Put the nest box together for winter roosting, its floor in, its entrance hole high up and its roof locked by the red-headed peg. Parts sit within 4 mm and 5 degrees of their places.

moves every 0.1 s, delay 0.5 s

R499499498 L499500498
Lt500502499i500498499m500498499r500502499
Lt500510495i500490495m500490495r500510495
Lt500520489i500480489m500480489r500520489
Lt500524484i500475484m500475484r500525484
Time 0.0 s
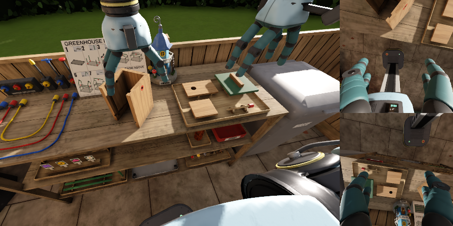C548 R552537332500600500408500460112t519434631i519566631m481566631r481434631e601503277 L479544323500600500592500540112t519566631i519434631m481434631r481566631e430503265 E477549

Lt500519486i500480485m500480485r500520485
Li500488490m500488490r500512490
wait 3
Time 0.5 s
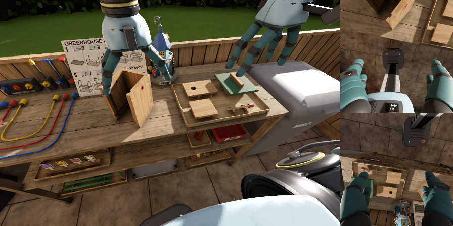C548 R552537332500600500408500460112t519434631i519566631m481566631r481434631e601503277 L479544323500600500592500540112t519580624i519422625m481422625r481578625e430503265 E477549

Rt500498499i500503499m500503499r500497499
Rt500490495i500511495m500511495r500489495
Rt500480489i500520489m500520489r500480489
Rt500476484i500524484m500524484r500476484
Rt500481486i500520485m500520485r500480485
Ri500512490m500512490r500488490
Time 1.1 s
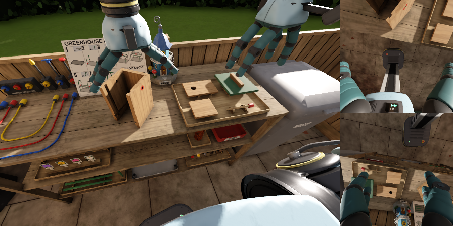C548 R552537332500600500408500460112t519434631i519566631m481566631r481434631e601503277 L479544323500600500592500540112t519595613i519406613m481406613r481594613e430503265 E477549

hold
hold
hold
R500497499 L500497499
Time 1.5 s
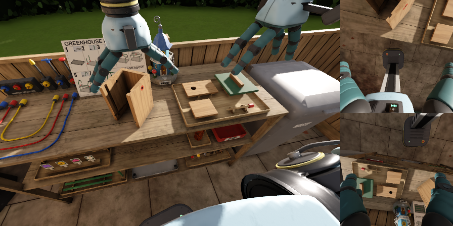C548 R552537332500600500408500460112t519412619i519586620m481586620r481414620e601503277 L479544323500600500592500540112t519595613i519406613m481406613r481594613e430503265 E477549

R500492499e500492501 L500491499e501493501
R500484498e500484501 L500483498e501484501
R499475498e500476501 L499475498e501476500
R499467498e498471500 L499468498e502472500
R499465498e497469500 L499466498e502471500
R499468498e498470501 L499468498e502472501
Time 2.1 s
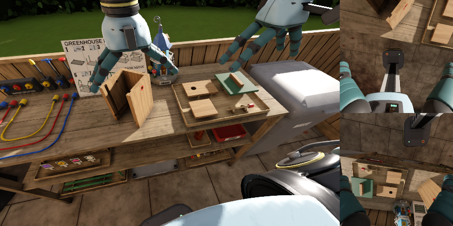C548 R552537332500600500408500460112t519406613i519594613m481594613r481406613e601503277 L479544323500600500592500540112t519595613i519406613m481406613r481594613e430503265 E477549

R499471499e500472501 L499471499e501473501
R499472499e500472501 L499471499e501473501
R500471499e500472501 L500472499e501472501
R500471498e500471500 L500471498e500472501
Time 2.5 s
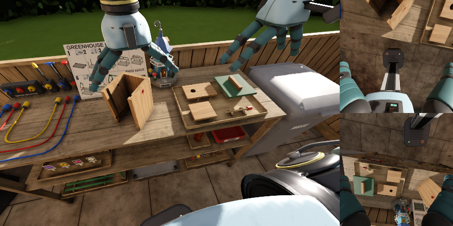C548 R552536332500600500408500460112t519406613i519594613m481594613r481406613e601503277 L479543323500600500592500540112t519595613i519406613m481406613r481594613e430503265 E477549

R500471498e500471500 L499472498e500472501
R499475498e501473501 L499475498e499472501
R499481498e502478501 L499481498e499477501
hold
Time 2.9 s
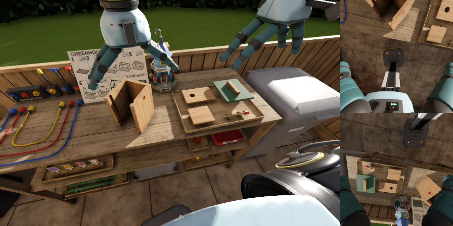C548 R552536332500600500408500460112t519406613i519594613m481594613r481406613e600502277 L479542323500600500592500540112t519595613i519406613m481406613r481594613e431503265 E477549

hold
hold
hold
hold
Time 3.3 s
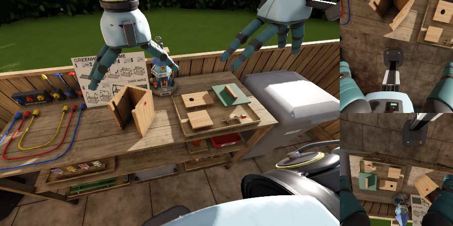C548 R552536332500600500408500460112t519406613i519594613m481594613r481406613e601502277 L479543323500600500592500540112t519595613i519406613m481406613r481594613e430503265 E477549

B502496499
B505488497
B508478495
B512468493
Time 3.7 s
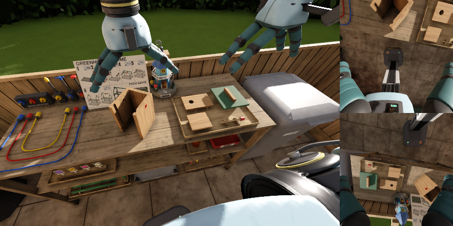C548 R552537332500600500408500460112t519406613i519594613m481594613r481406613e601503277 L479544323500600500592500540112t519595613i519406613m481406613r481594613e430503265 E477549

B515460492
B518453490
B519448489
B520446488
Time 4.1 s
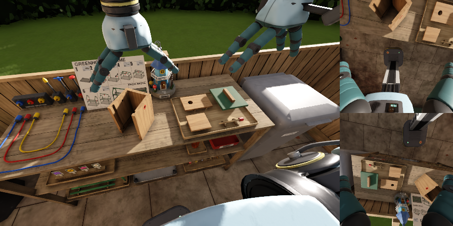C548 R552537333500600500408500460112t519406613i519594613m481594613r481406613e602503278 L479544323501600500592499540112t519595613i519406613m481406613r481594613e431503265 E477549

B520446488
B520447488
B519449489
B517454490
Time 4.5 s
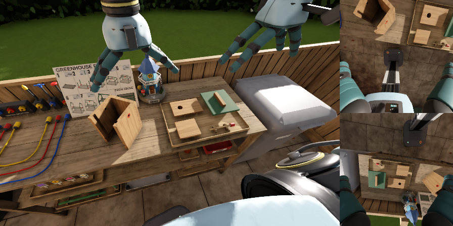C548 R552537333500600500408500460112t519406613i519594613m481594613r481406613e599503276 L479544323500600500592500540112t519595613i519406613m481406613r481594613e428503263 E477549

B515461491
B512469493
B508479496
B504489498
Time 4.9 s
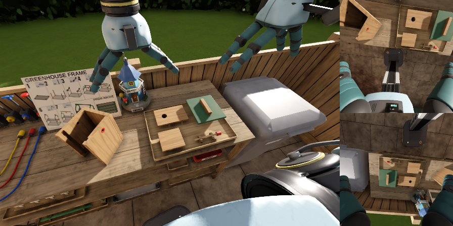C548 R552537332500600500408500460112t519406613i519594613m481594613r481406613e598503275 L479544323500600500592500540112t519595613i519406613m481406613r481594613e427503262 E477549

hold
hold
hold
hold
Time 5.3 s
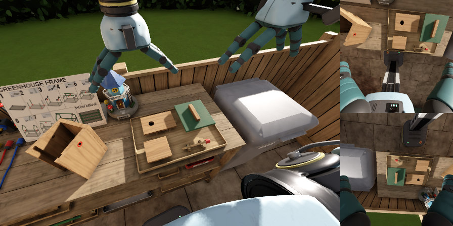C548 R552537332500600500408500460112t519406613i519594613m481594613r481406613e599503275 L478544322500600499592500540112t519595613i519406613m481406613r481594613e427503262 E477549

hold
hold
hold
hold
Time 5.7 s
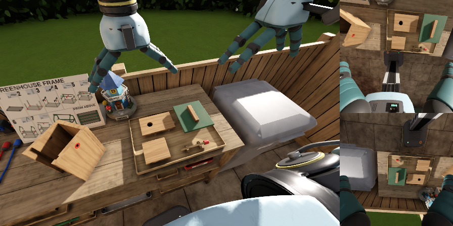C548 R552537332500600500408500460112t519406613i519594613m481594613r481406613e601503277 L478544323500600500592500540112t519595613i519406613m481406613r481594613e430503265 E477549

hold
hold
hold
hold
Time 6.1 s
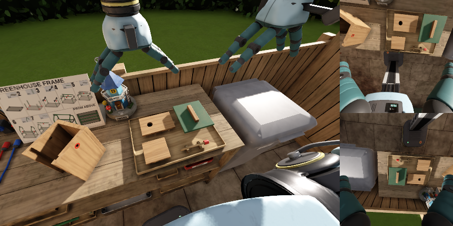C548 R552537332500600500408500460112t519406613i519594613m481594613r481406613e601503277 L479544323500600499592500540112t519595613i519406613m481406613r481594613e430503265 E477549

E509499
E532497
E563495
E586494
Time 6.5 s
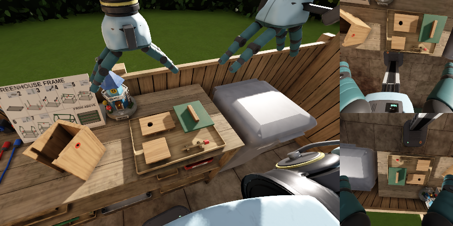C548 R552537332500600500408500460112t519406613i519594613m481594613r481406613e601503277 L479544323500600500592500540112t519595613i519406613m481406613r481594613e430503265 E477549

E591493
E573494
hold
hold
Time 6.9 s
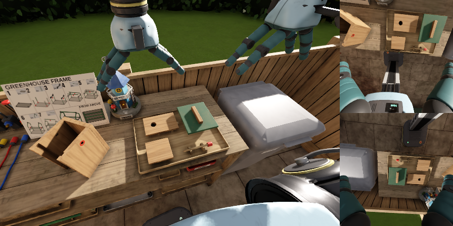C548 R559537328500600500406500467112t519406613i519594613m481594613r481406613e604503270 L485544324500600500594500533112t519595613i519406613m481406613r481594613e432503270 E481549

hold
hold
hold
hold
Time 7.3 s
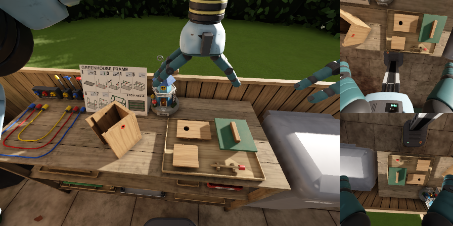C546 R587538302500600500400500502112t519406613i519594613m481594613r481406613e609503231 L517545323500600500600500499112t519595613i519406613m481406613r481594613e448503291 E502547

hold
R499500499
R500503501501498503500
R503509506504496507500e508509499
R507517512507492513500e514517498
R509527520511488519500e520527498
R510537527516483524500e526538500
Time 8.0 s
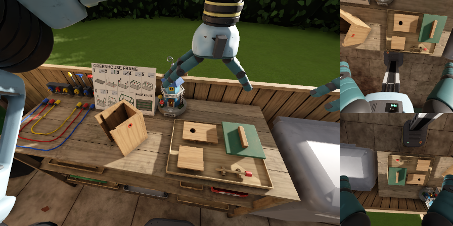C546 R590538298500600500400500506112t519406613i519594613m481594613r481406613e609503227 L520545323500600500600500495112t519595613i519406613m481406613r481594613e451503293 E504547

R507547536521480528500e530548502
R500557544526478531500e532559507
R489566551531476531500e530566514
R474574557535476530500e526574522
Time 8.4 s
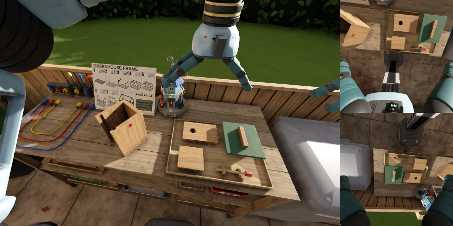C546 R592541301491599504400491500112t519406613i519594613m481594613r481406613e611506226 L520545323500600500600500495112t519595613i519406613m481406613r481594613e451503293 E504547

R457580560538476526500e521580531
R439583557537477521500
R421584550532475513500e501576554
R409583536523471503500e490566565
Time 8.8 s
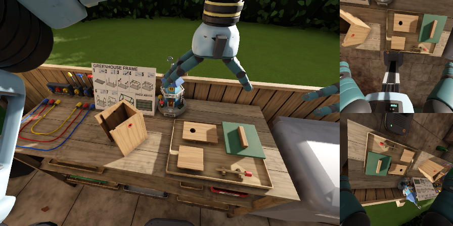C546 R593556313457588519411463473112t519406613i519594613m481594613r481406613e620520227 L520545323500600500600500495112t519595613i519406613m481406613r481594613e451504293 E504547

R406577522513465490500e479552577
R416568512504462476500e470531584
R436557507499462464500e464511584
R460545509498467455500e460493579
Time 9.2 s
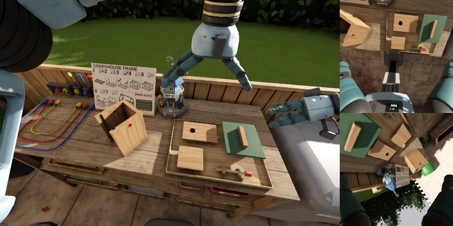C546 R579581332427561531436457436112t519406613i519594613m481594613r481406613e627545236 L520545323500600500600500495112t519595613i519406613m481406613r481594613e450503293 E504547

R483531514500473451500e458480571
R500516520503479450500e460472558
R510504523506485454500e462470548
R515495523507490460500e468472535
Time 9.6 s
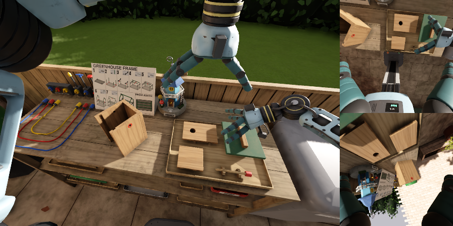C546 R551606338424564511463471412112t519406613i519594613m481594613r481406613e622564258 L520545322500600500600500495112t519595613i519406613m481406613r481594613e450503292 E504547

R514491519507494469500e474477526
R510491513505496479500
R506494507503498488500
hold
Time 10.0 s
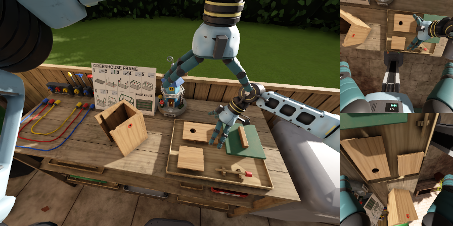C546 R546617342465593494481486403112t519406613i519594613m481594613r481406613e610560280 L520545322500600500600500495112t519595613i519406613m481406613r481594613e451503292 E504547

hold
hold
hold
hold
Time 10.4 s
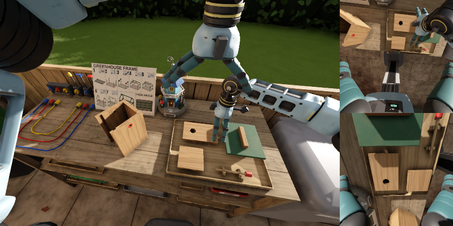C546 R551615349497600499486498401112t519406613i519594613m481594613r481406613e601552290 L520545322500600500600500495112t519595613i519406613m481406613r481594613e451503292 E504547

hold
R498499498
hold
R498498498
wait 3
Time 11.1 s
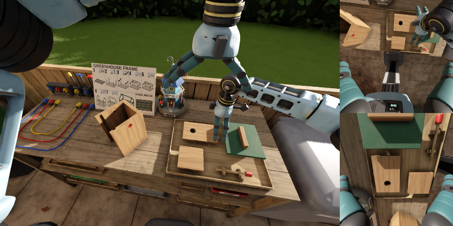C546 R552615349500600500487500401112t519406613i519594613m481594613r481406613e600551290 L520545322500600500600500495112t519595613i519406613m481406613r481594613e451503292 E504547

R498501503t500507505i500493505m500493505r500507505 L499506498500493500500t500493505i500507505m500507505r500493505
R498504508t500513509i500487509m500487509r500513509 L499514498500485500500t500486509i500513509m500513509r500487509
R495508515t500513509i500487509m500487509r500513509 L499529497500470500500i500513509m500513509r500487509
R492511520t500504502i500498501m500498501r500502501 L499543497500457500500t500493505i500507505m500507505r500493505
R489514523t500504502i500493504m500493504r500507504 L500554496500446499500t500495503i500508505m500508505r500492505
R486515523t500502501i500498501m500498501r500502501 L500559496500441499500t500496503i500502501m500502501r500498501e501501500
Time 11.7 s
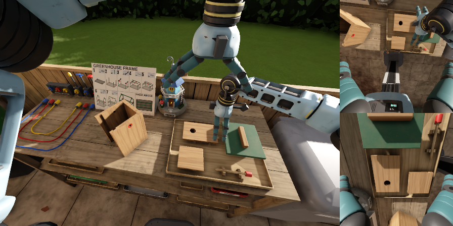C546 R552615349500600500487500401112t519406613i519594613m481594613r481406613e600551290 L520545322500600500600500495112t519594613i519406613m481406613r481594613e451503292 E504547

R484516520t500504503i500497502m500497502r500503502 L500562495500438499500i500501500m500501500e506500498
R483516517t500502501i500496502m500496502r500504502 L500562495500436500500t500498501i500502501m500502501r500498501
R481516514t500510505i500483508m500483508r500517508 L500562495500436500500
R480516512t500501501i500497502m500497502r500503502 L501562495501436500500
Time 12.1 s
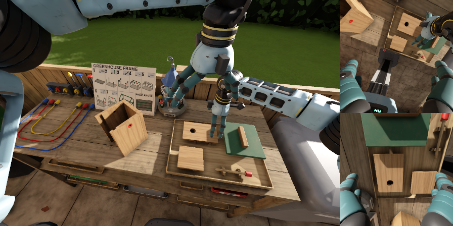C546 R550617354499600499487499401112t519418621i519583621m481583621r481417621e597552293 L521554322500600500596500528112t519581622i519418622m481418622r481582622e450504293 E504547

R478516510501501499500 L500563495501436500500
R476517507 L500563496501435500500
R475517504t500499499i500503498m500503498r500497498 L500563496500435499500e518520512
R474518500501500500500 L500562496500436499500e510532522
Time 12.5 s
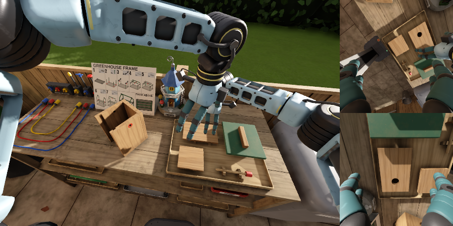C546 R545622361500600499487499401112t519422624i519579623m481579623r481421623e588555297 L521574321500600499556500583112t519577624i519421623m481421623r481579623e451503292 E504547

R473519496 L501562495500436499500e504541528
R473520493 L501563495501436500500e503549529
R477520495501500500500 L502565495501438500500e508548523
R484519498 L502567495501441499500e511548518
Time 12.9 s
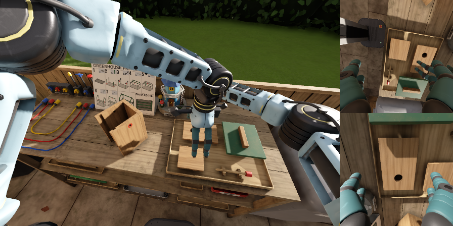C546 R539628364500600499486499401112t519423625i519576625m481576625r481424625e580558300 L522595320500600500489500599112t519577624i519423624m481423624r481578624e458505292 E504547

R491517500 L501565495501451499500e511547514
R495516499 L501560495500461499500e507549513
R498512499 L500547496500475499500e503541510
R499509499 L500532497500486499500e501531507
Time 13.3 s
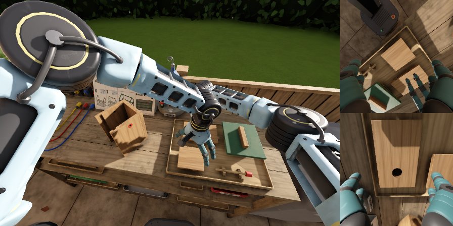C546 R530635363500600500486500401112t519423624i519577624m481577624r481423624e573561302 L522615319500600500427500568112t519577624i519423624m481423624r481578624e461516299 E504547

L499517498e499518504
L499507499501498500500e499509502
L499502499
hold
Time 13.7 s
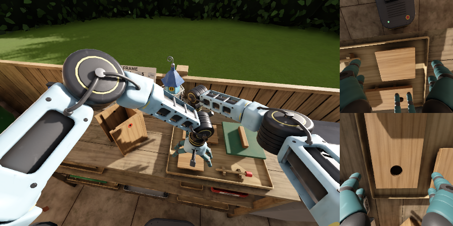C546 R527640364500600500486500401112t519423624i519577624m481577624r481423624e569564302 L523636318500600500402500522112t519577624i519423624m481423624r481578624e464531304 E504547

hold
hold
hold
hold
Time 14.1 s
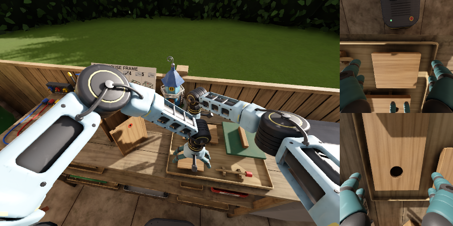C546 R527642364500600500486500401112t519423624i519577624m481577624r481423624e568566302 L523642317500600500401500514112t519577624i519423624m481423624r481578624e464539306 E504547

R500499498 L499499498
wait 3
R500501498 L499501499
R500504498 L499504499
R500508498 L500508499
R500511499 L500511500e499514502
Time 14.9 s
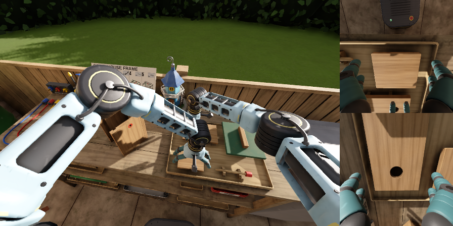C546 R527642364500600500486500401112t519423624i519577624m481577624r481423624e568566302 L523642317500600500401500514112t519577624i519423624m481423624r481578624e464539306 E504547

R500513499 L500514500e498519503
R500514499 L499515500e498520503
R499512498 L499513499e496519503
R499510498 L499510499e498515502
L500506499e498510501
